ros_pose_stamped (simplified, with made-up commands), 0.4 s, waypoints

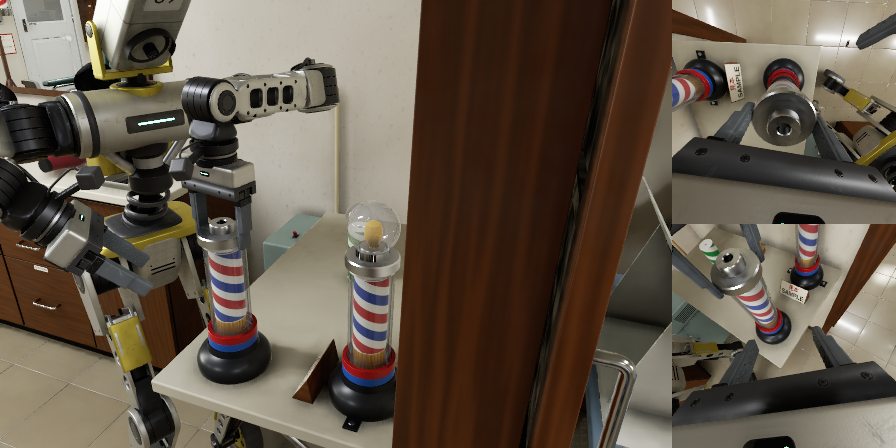R 446 -189 1036, 24 66 -71, 94 -34 1, 76. L 439 -51 1050, 0 -1 -100, -96 -28 0, 80. Base. Camera 1098 -396 1399, -68 60 -42, 66 75 0
right_pose: {position: {x: 0.4456, y: -0.1889, z: 1.0364}, orientation: {x: -0.756, y: -0.532, z: -0.314, w: 0.217}}
right_gripper: {position: 0.0757}
left_pose: {position: {x: 0.4385, y: -0.0513, z: 1.0496}, orientation: {x: 0.798, y: -0.602, z: 0.001, w: 0.003}}
left_gripper: {position: 0.0795}
base: {forward: 0.0000, left: 0.0000, turn_left: 0.000}

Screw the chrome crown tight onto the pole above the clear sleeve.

right_pose: {position: {x: 0.4455, y: -0.1889, z: 1.0365}, orientation: {x: -0.756, y: -0.532, z: -0.315, w: 0.217}}
left_pose: {position: {x: 0.4385, y: -0.0512, z: 1.0498}, orientation: {x: 0.441, y: -0.897, z: 0.001, w: 0.001}}
left_gripper: {position: 0.0775}
